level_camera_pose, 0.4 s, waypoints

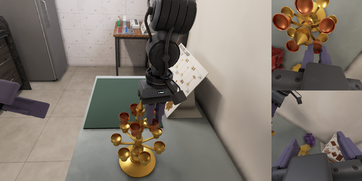R -167 167 212, 98 17 -10, 7 -79 -61, 94. L 66 345 380, 0 100 0, 97 0 23, 18. Base. Camera 597, 2 55 84, 100 -3 0
R458542303598517490507421439094 L517586345500600500597500523018 B500500500

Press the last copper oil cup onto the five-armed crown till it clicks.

L517589345500600500598500522018
